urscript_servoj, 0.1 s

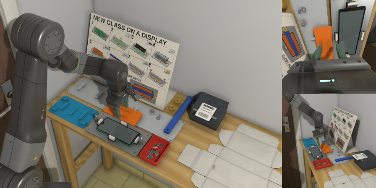R joints 31 35 95 0 42 -88, 442 -304 61, 13 -8 -99, -84 53 -15, 48. Torso joints 441. Camera -493 -339 1051, 72 -3 -69, -2 -100 2
servoj([0.5350, 0.6023, 1.6587, -0.0086, 0.7298, -1.5381])
rq_move(145)
set_torso([0.441])

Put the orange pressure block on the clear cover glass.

servoj([0.5075, 0.6284, 1.6428, -0.0170, 0.6815, -1.5040])
